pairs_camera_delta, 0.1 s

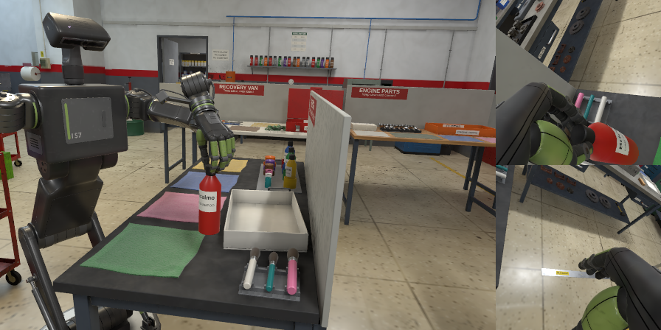R -554 -6 660, -4 96 26, 78 19 -59, 96, tips 15 -12 123, 21 106 124, 4 106 125, -13 107 122, -28 104 102. L -94 5 843, -3 97 25, -60 -22 77, 18, tips 15 -30 124, 20 -64 125, 4 -62 125, -12 -56 122, -28 -58 110. Base. Camera 481, 4 -97 -25

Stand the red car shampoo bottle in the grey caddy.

R: position x=+1 y=-5 z=+6 rotation rx=-0.4 ry=-0.1 rz=+0.0 | L: position x=+2 y=-5 z=+6 rotation rx=-0.3 ry=-0.1 rz=+0.0 grip=-15 thumb thumb_x=+3 thumb_y=-24 thumb_z=-9 index index_x=-1 index_y=+16 index_z=-6 middle middle_x=+1 middle_y=+8 middle_z=-3 ring ring_x=+0 ring_y=-1 ring_z=+0 little little_x=+0 little_y=+0 little_z=+0 | base forward=-19 left=+32 turn_left=+0.0
